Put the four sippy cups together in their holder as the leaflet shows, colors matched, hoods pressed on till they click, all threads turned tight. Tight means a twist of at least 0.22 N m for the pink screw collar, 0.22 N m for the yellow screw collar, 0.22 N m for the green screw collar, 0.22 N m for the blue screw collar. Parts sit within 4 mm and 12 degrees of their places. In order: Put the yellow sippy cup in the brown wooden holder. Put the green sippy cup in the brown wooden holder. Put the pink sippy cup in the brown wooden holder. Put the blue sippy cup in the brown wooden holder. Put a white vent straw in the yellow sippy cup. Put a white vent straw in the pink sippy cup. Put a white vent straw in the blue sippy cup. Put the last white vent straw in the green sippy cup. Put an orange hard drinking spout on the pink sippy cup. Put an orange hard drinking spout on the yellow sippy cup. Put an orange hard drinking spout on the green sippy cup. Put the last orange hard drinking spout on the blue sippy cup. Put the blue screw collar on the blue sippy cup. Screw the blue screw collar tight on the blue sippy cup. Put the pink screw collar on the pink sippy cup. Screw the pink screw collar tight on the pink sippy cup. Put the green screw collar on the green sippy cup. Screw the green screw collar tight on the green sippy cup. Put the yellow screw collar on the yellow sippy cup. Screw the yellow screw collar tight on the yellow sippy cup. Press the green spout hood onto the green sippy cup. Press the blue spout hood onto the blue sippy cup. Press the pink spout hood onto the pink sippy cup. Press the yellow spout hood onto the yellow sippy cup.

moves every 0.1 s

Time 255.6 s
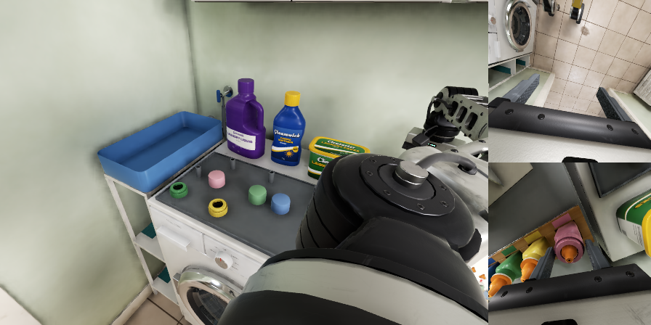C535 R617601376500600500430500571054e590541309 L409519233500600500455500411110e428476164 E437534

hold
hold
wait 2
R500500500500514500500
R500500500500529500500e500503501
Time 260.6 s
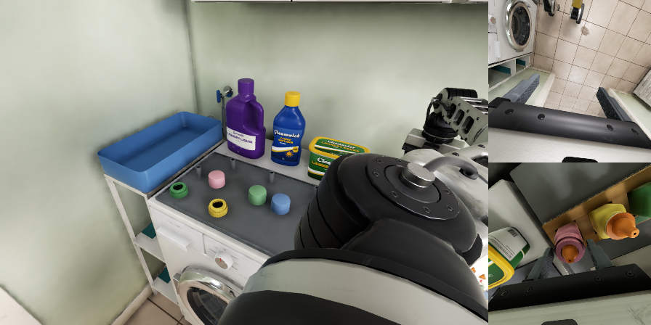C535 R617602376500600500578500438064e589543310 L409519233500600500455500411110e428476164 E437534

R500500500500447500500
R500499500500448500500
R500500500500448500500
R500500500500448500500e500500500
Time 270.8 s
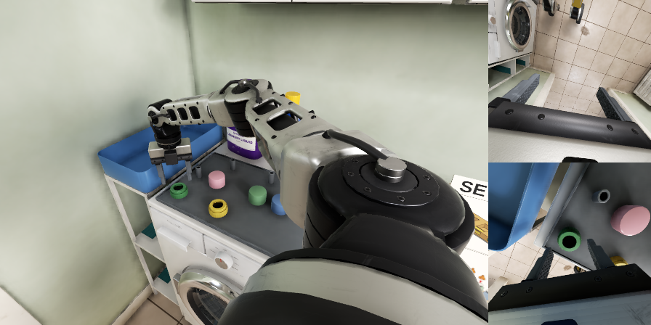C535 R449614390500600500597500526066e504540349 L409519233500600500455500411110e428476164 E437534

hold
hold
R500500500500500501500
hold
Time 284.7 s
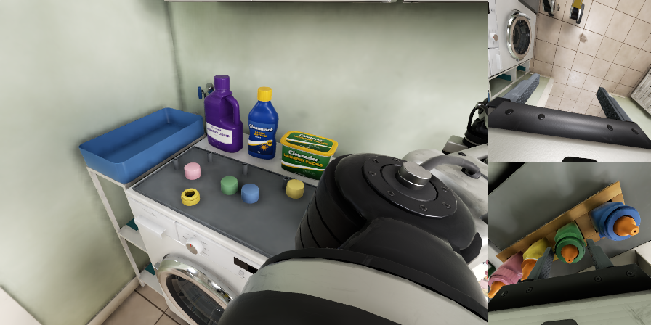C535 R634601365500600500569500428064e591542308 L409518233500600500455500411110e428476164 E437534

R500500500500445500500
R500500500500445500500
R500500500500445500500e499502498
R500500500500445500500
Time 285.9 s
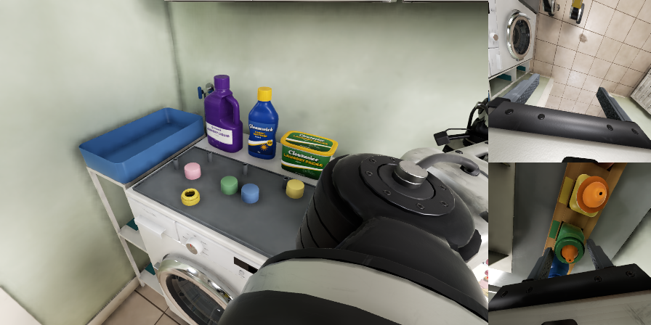C535 R634601365500600500493500600064e591541308 L409518233500600500455500411110e428476165 E437534

R500500500500464500500
R500499500500480500500
R500500500500493500500
R500500500
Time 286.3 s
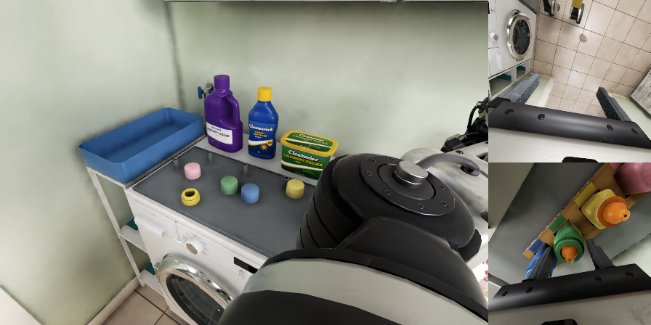C535 R634601365500600500452500588064e591541308 L409518233500600500455500411110e428476165 E437534

R500500500500500500476
hold
hold
hold
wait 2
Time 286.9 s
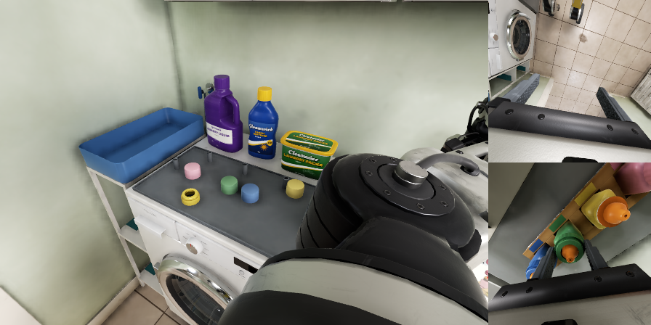C535 R634601365500600500451500587053e591541308 L409518233500600500455500411110e428476165 E437534

R500500500500514500500
R500500500500528500500
R500500500500541500500
R500501500500549500500e500504501
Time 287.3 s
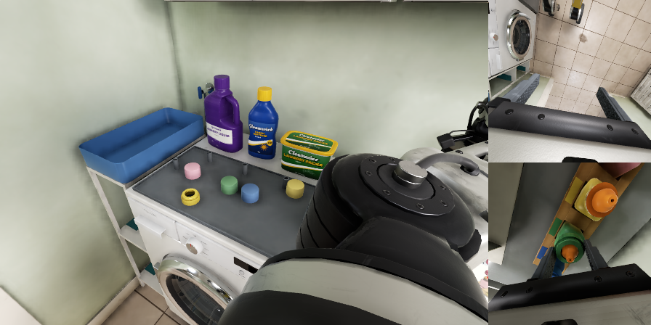C535 R634601365500600500486500599053e591540308 L409518233500600500455500411110e428476165 E437534

R500501501500553500500
R499501501500554500500
R499501501501554500500
R499501500501555501500
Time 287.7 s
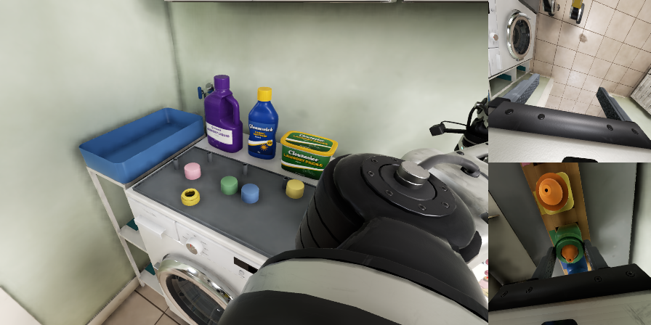C535 R634601365501600500561500580053e591541308 L409518233500600500455500411110e428476165 E437534

R499501501501555501500
R499501501500554501500
R499500501500554501500e498504501
R499500501501554501500
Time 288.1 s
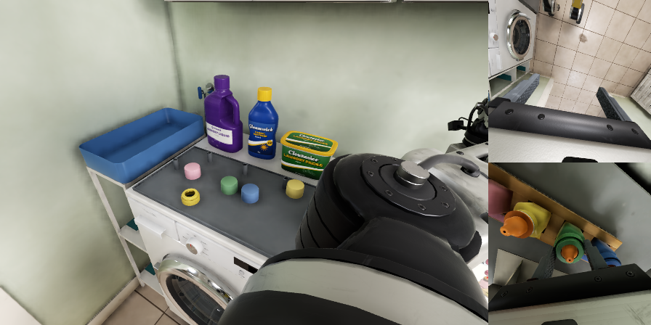C535 R635601365501600499598499521053e591542308 L409518233500600500455500411110e428476165 E437534

R499501501501554501500
R499500501501554501500
R499500501501554501500
R499501501500554501500
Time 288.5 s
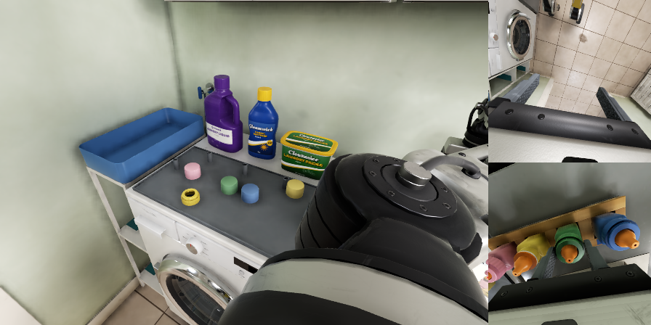C535 R635602365501600500577499437053e591542308 L409518233500600500455500411110e428476165 E437534

R499501501500554501500
R499501500501554500500
R499501500501555500500e501504497
R499501501501555501500
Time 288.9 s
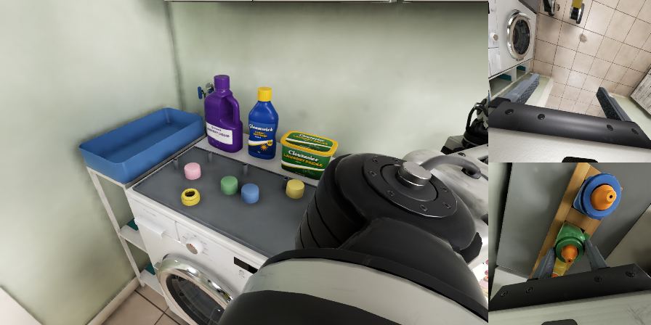C535 R634602365501600499508499400053e591543308 L409518233500600500455500411110e428476165 E437534

R500501501501554501500
R500501501501554501500
R500501501501554500500
R500501501501554500500
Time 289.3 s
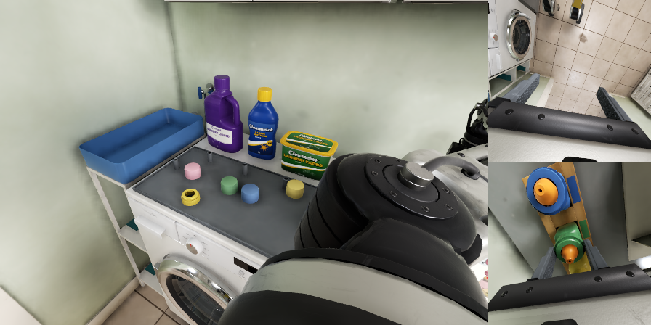C535 R634602365500600499441499419053e590543309 L409519233500600500455500411110e428476165 E437534

R500501501501554500500
R500501501501553500500e500505498
R500501501501546500500
R500501501501535500510
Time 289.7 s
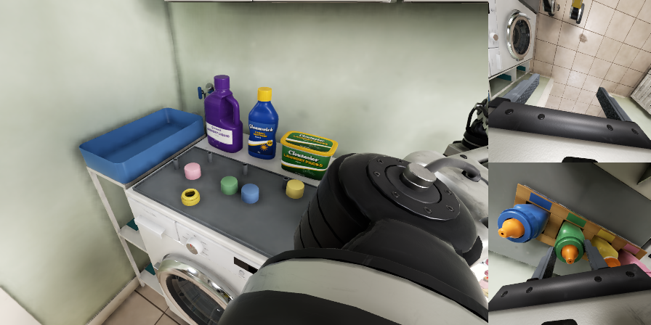C535 R634602365500600499400500491053e590544308 L409519233500600500455500411110e428476165 E437534

R500501500501520500500
hold
R501500499500501500500
R500499500500497500500
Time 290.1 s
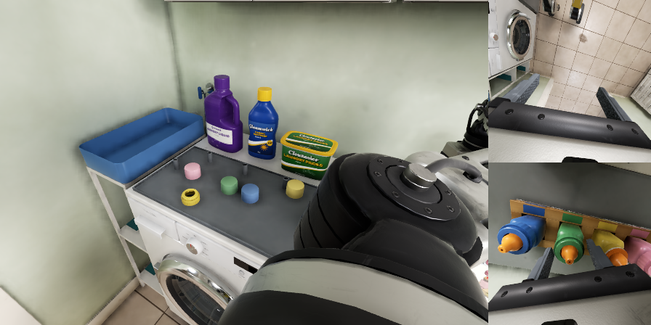C535 R634602365500600500400500509063e590544308 L409519233500600500455500411110e428476165 E437534

R500500501500486500500
R500500500500474500500
R500500500500461500500
R501500499500451500500
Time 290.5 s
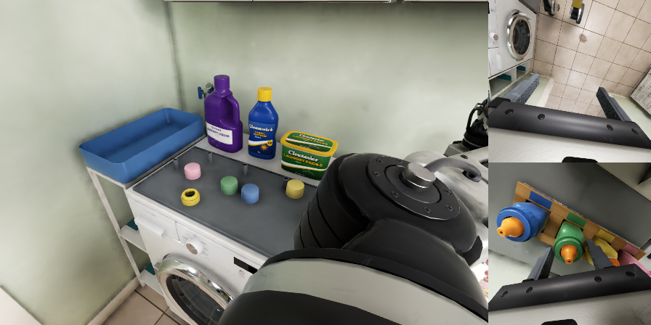C535 R634602365500600500404500473063e590544308 L409519233500600500455500411110e428476164 E437534

R500500500500447499500
R500500500500447499500
R500500500500447500500
R500500500500446500500
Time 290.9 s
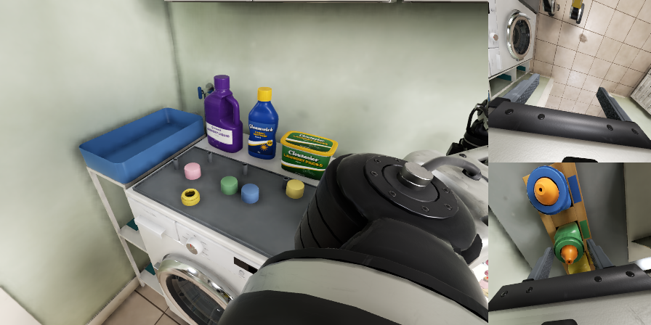C535 R634602365500600500443500418063e591543308 L409519233500600500455500411110e428476165 E437534

R500500501500446500500e499502501
R501500500500446500500
R500500501500447500500
R500500499500447499500
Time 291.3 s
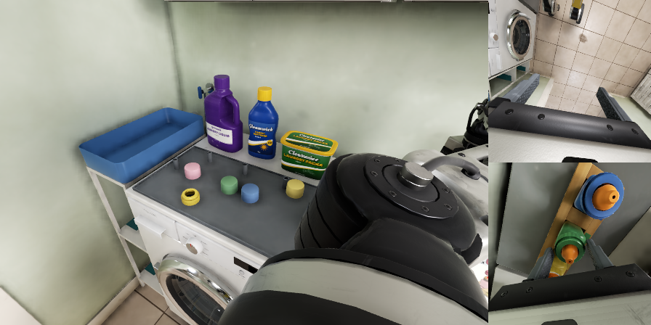C535 R634602365500600500519500402063e590543308 L409518233500600500455500411110e428476165 E437534

R500499500500446500500
R501499500500446500500
R500500501500447500500
R500501499500447500500
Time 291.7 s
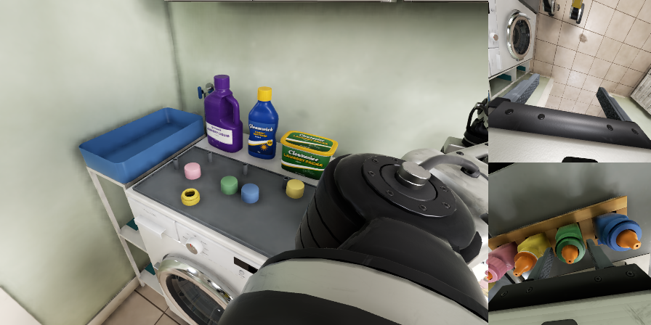C535 R634602365500600500588500453063e591542308 L409518233500600500455500411110e428476164 E437534

R500500499500447500500
R500500500500448500500e499503498
R500500501500455500500
R500500500500465500500
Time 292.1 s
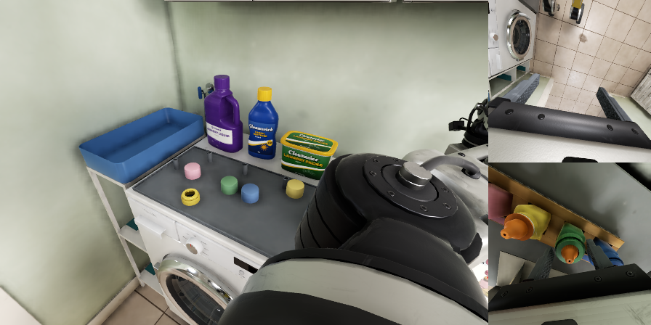C535 R634602365500600500598500518063e591542308 L409518233500600500455500411110e428476165 E437534

R500500500500480500500
hold
hold
R500500500500501500477
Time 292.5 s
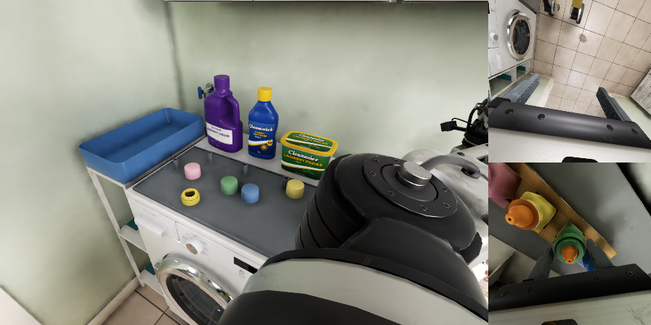C535 R634602365500600500591500542063e591542308 L409518233500600500455500411110e428476165 E437534

hold
R500500500500500500500
hold
hold
hold
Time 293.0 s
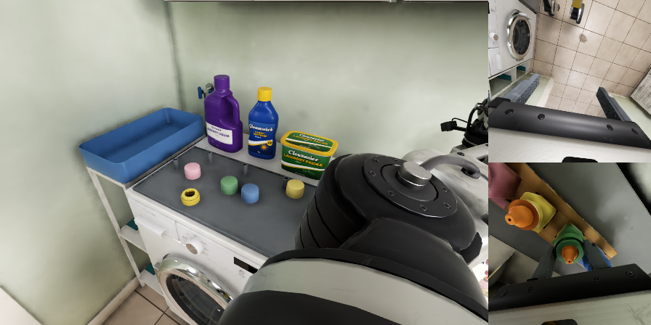C535 R634602365500600500591500541053e591542308 L409518233500600500455500411110e428476165 E437534

R500500500500512500500
R500500500500525500500
R500500500500537500500
R500500500500545500500
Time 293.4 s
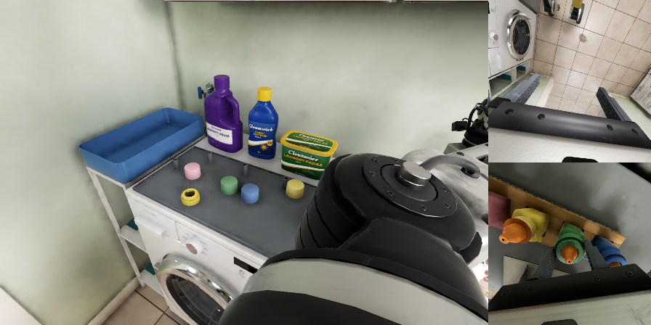C535 R634602365500600500600500501053e591542308 L409518233500600500455500411110e428476165 E437534

R500500500500548500500
R499500500501549500500
R499500501501549500500
R499500501500549501500e498503502
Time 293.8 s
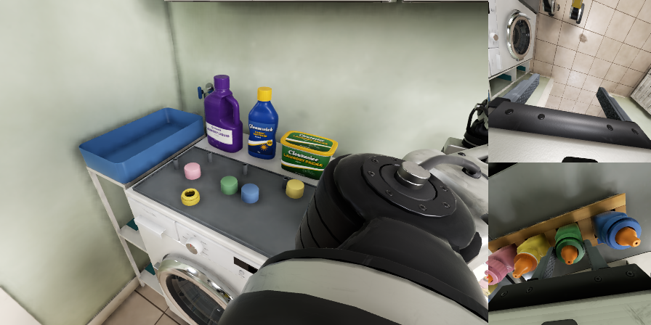C535 R634602365501600500581499442053e591542307 L409518233500600500455500411110e428476165 E437534

R499500501500549501500
R499500501500549501500
R499500500501549501500
R499500500501547501500
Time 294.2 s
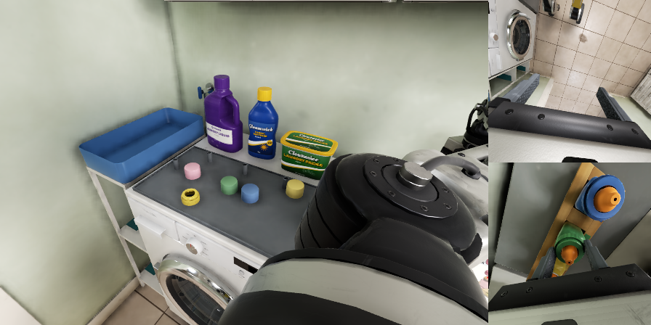C535 R634602365500600500513500401053e591542308 L409518233500600500455500411110e428476165 E437534

R499500500500541500500
R499500501500533500500
R499500501500523501500
R499500500500516501500e499504502
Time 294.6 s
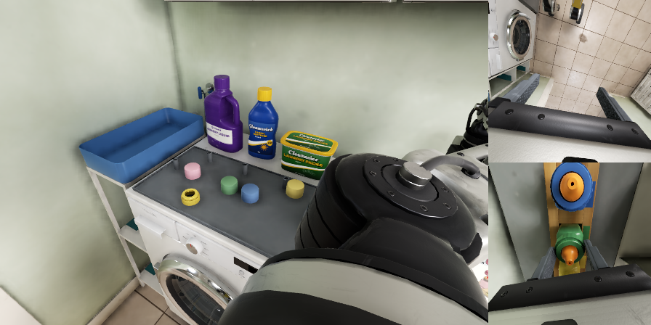C535 R634602365500600499470500405053e591542308 L409518233500600500455500411110e428476165 E437534

R500500500500513500500
R500500500501513500500
R500500500501513500500
R500500500500513500500
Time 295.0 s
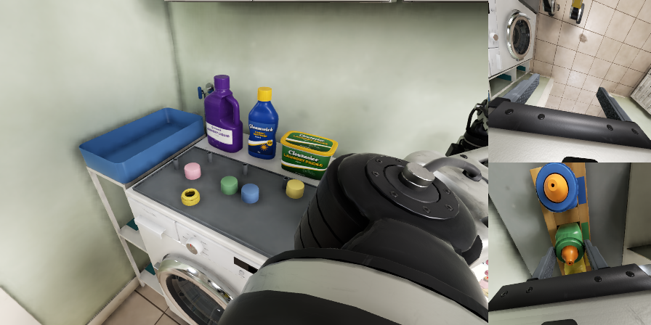C535 R634602365500600500452500412053e591543308 L409518233500600500455500411110e428476165 E437534

R500500501500513500500
R500500501501513500500
R500500501501513500500
R500500501501513500500
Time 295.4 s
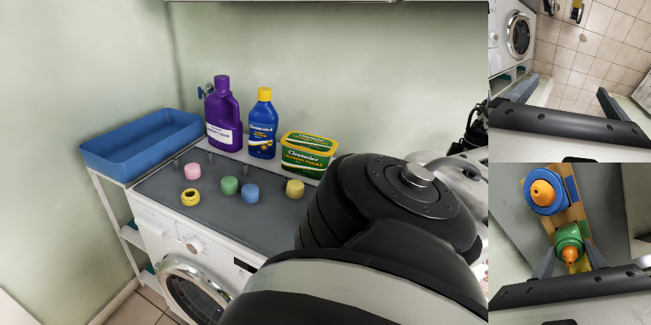C535 R634602365500600499437500423053e590543308 L409518233500600500455500411110e428476165 E437534

R500500501500513500500
R500500501500514500500
R500500501501514500500
R500500500500499500500
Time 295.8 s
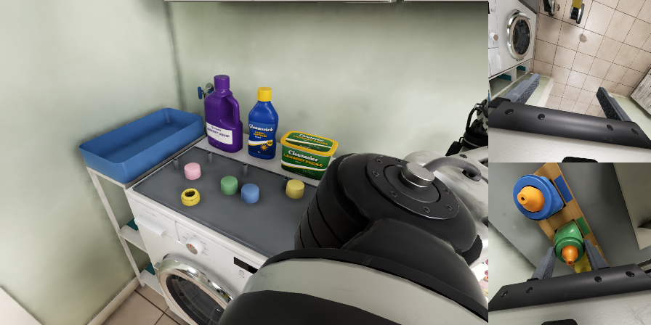C535 R634602365500600500426500433053e591543308 L409518233500600500455500411110e428476165 E437534

hold
hold
hold
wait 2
R500500500500500500513
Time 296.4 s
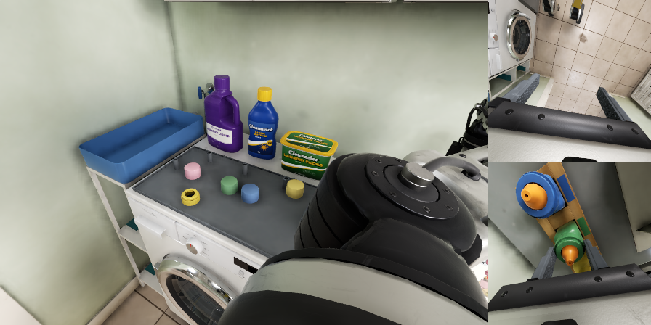C535 R634602365500600499429500429053e590543308 L409518233500600500455500411110e428476165 E437534

hold
hold
hold
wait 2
R500488500
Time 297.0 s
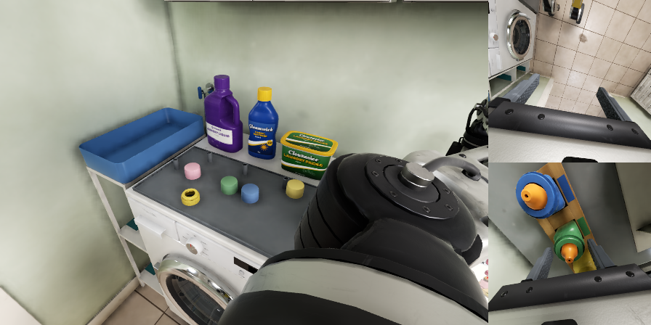C535 R634602365500600499429500429066e590543308 L409518233500600500455500411110e428476165 E437534

R498476500500499500500
R488469500500496500500
R476470502500493500500
R461480504500488500500
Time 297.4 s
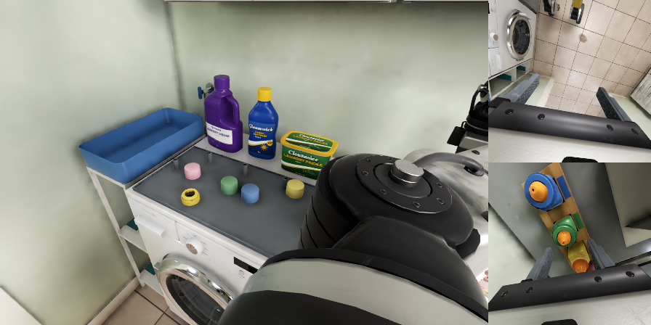C535 R629591366500600500433500426066e593538303 L409518233500600500455500411110e428476165 E437534

R450492505500485500500e506504479
R444500505500484500500
R444503505500483501500
R444505505499483501500
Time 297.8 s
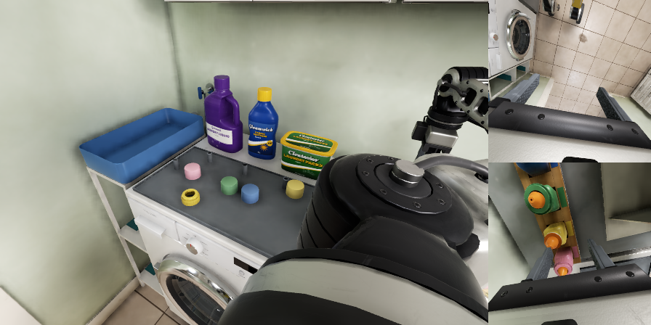C535 R609589367501600500450501414066e595539296 L409519233500600500455500411110e428476164 E437534

R444507506499483501500e498508503
R444508506500483501500
R444509506500483501500
R445509505500484501500
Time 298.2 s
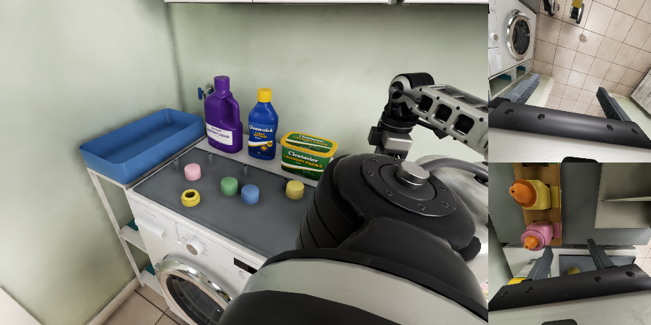C535 R583593370501600500476500403066e594542299 L409519233500600500455500411110e428477164 E437534

R445509506500484501500e494505517
R445510506500483500500e492505521
R445510506500483500500e490505523
R445509505500484501500e487501527
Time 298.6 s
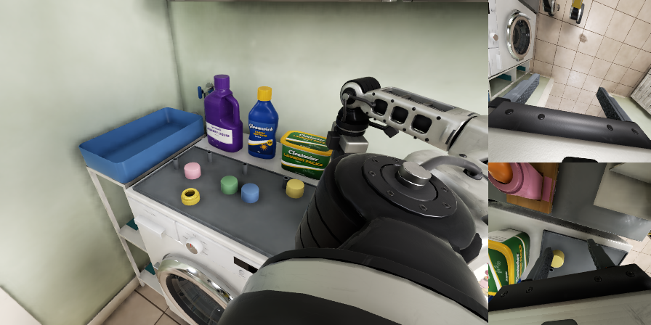C535 R559596372501600500501500400066e591543308 L409518233500600500455500411110e428476165 E437534

R445510505500484501500e484500530
R445510505500483500500e482499531
R445509506500483500500e479499532
R445509505500484501500
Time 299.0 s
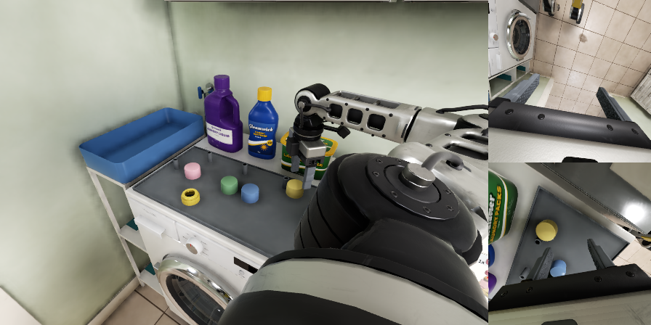C535 R535600374501600500525500403066e583542321 L409518233500600500455500411110e428476164 E437534

R446510505500484501500
R446510505500483500500
R445509506500483500500
R445509505500484501500
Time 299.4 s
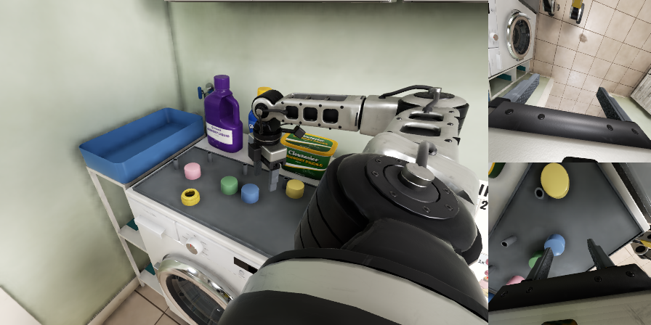C535 R511605377501600500548500412066e569539335 L409518233500600500455500411110e428476164 E437534

R446509505500484501500
R446509505500483500500
R445510506500483500500
R445510506500484501500
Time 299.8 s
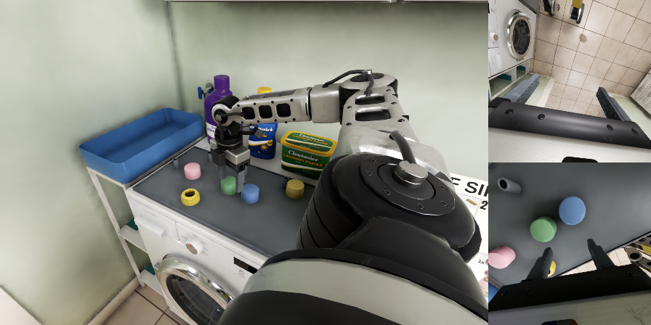C535 R488609379501600500568499427066e549535347 L409518233500600500455500411110e428476164 E437534

R446509505500484501500e447494514 Le500500500
R448508505501484501500e446495511
R451507505501486501500
R465507503500490500500
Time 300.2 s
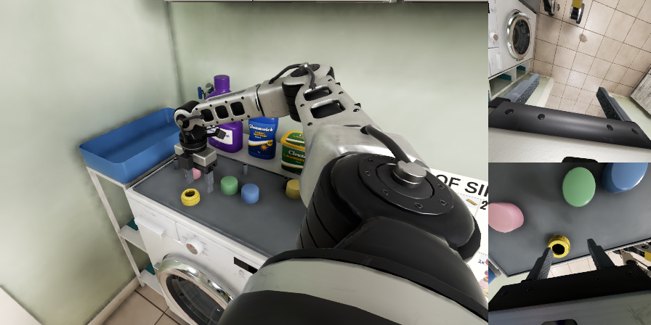C535 R466613381500600500583500445066e527534351 L409519233500600500455500411110e428476165 E437534

R478504502500493500500
R489502502
R495501501
R498500500501499501500
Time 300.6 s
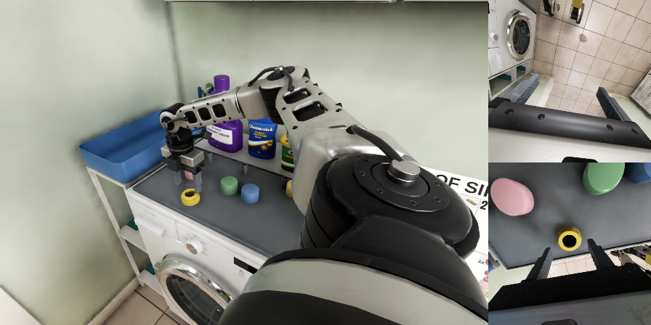C535 R459614382501600500587499450066e519535351 L409519233500600500455500411110e428476164 E437534

hold
R501499500500500500500
hold
hold
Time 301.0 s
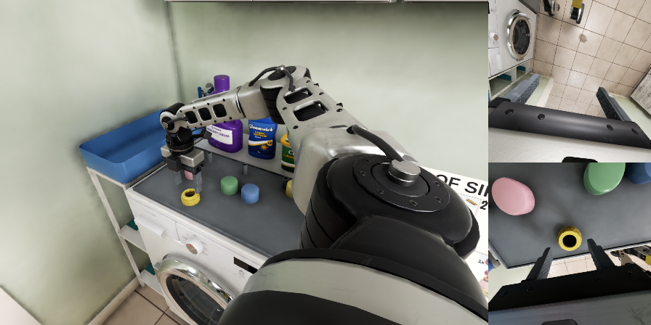C535 R459614382500600500587500450066e520535351 L409519233500600500455500411110e428476164 E437534

hold
R501505501
R502511501
R502518501
R501521500
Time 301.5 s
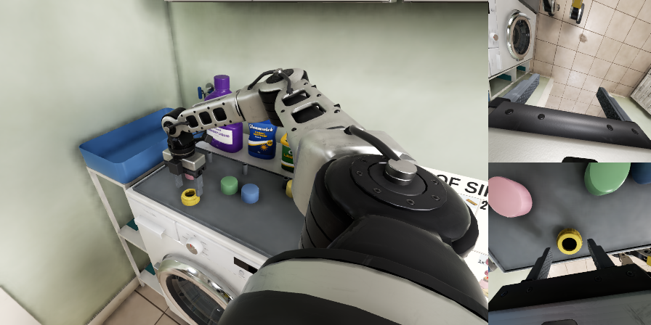C535 R460618382500600500587500450066e519536351 L409519233500600500455500411110e428476164 E437534

R500518500
R500513500
R500507500
hold
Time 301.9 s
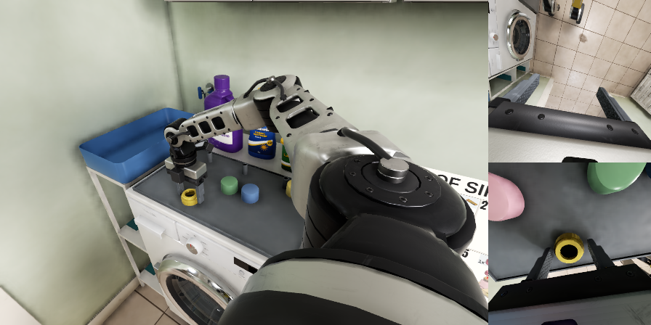C535 R460624382500600500587500450066e517539351 L409519233500600500455500411110e428476164 E437534

hold
R500500500500500500474
hold
hold
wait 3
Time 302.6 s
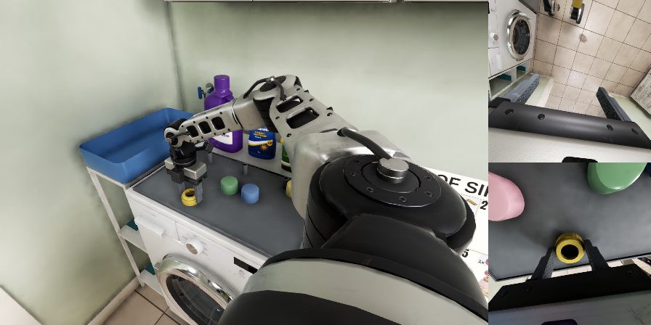C535 R460624382500600500587500450054e517539351 L409519233500600500455500411110e428476164 E437534

hold
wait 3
R503487500500499500500
R509476500500497500500
R525473499500492501500
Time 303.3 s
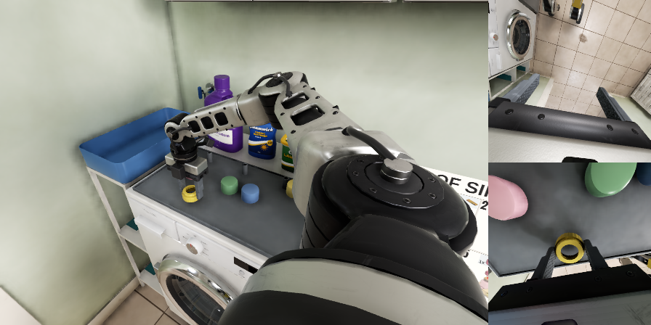C535 R461620382500600500587500451054e521537351 L409519233500600500455500411110e429476164 E437534

R542478498500486500500
R552482497500483500500
R554485497499482500500
R555487497499482500500
